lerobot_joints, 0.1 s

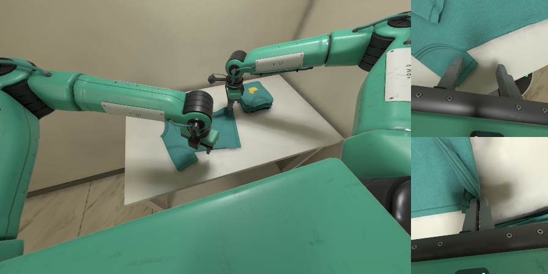R joints 107 48 -121 104 -84 70 -25, 579 -279 43, 1 -1 -100, 97 -23 1, 3. L joints 95 7 -98 117 -95 82 -112, 387 -82 75, 10 -3 -99, -68 -73 -5, 57. Torso joints 530. Camera 124 -22 530, 54 -16 -82, -29 -96 0
{"right_j1.pos": 106.6, "right_j2.pos": 47.9, "right_j3.pos": -120.9, "right_j4.pos": 103.8, "right_j5.pos": -84.1, "right_j6.pos": 69.9, "right_j7.pos": -24.6, "right_grip.pos": 3, "left_j1.pos": 94.8, "left_j2.pos": 6.5, "left_j3.pos": -98.1, "left_j4.pos": 116.9, "left_j5.pos": -95.3, "left_j6.pos": 81.7, "left_j7.pos": -112.1, "left_grip.pos": 52, "t1.pos": 530.1}

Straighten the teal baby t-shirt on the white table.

{"right_j1.pos": 106.6, "right_j2.pos": 47.9, "right_j3.pos": -120.9, "right_j4.pos": 103.8, "right_j5.pos": -84.1, "right_j6.pos": 69.9, "right_j7.pos": -24.5, "right_grip.pos": 1, "left_j1.pos": 95.1, "left_j2.pos": 9.1, "left_j3.pos": -97.9, "left_j4.pos": 119.1, "left_j5.pos": -93.0, "left_j6.pos": 82.1, "left_j7.pos": -121.4, "left_grip.pos": 45, "t1.pos": 530.1}
